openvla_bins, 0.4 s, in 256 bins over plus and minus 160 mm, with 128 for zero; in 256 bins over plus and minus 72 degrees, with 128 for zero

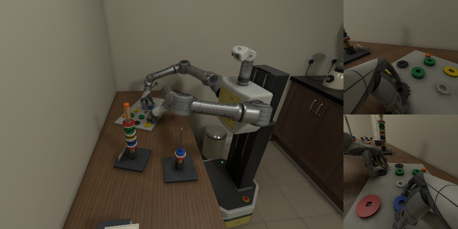R -175 -55 1416, 38 90 19, -61 40 -68, 26, tips 15 20 122, 17 79 123, 7 47 80, -11 43 71. L -147 29 1270, -37 55 75, 70 -36 61, 27, tips 15 -20 123, 17 -79 123, 7 -47 73, -11 -44 65. Base. Camera 710, 2 -85 -52

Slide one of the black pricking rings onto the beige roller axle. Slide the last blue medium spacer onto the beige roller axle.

128 128 128 128 128 128 23 128 139 126 129 119 126 128 127 124 128 128 124 128 128 128 128 128 128 30 128 127 128 128 128 128 128 128 124 128 127 126 128 128 128
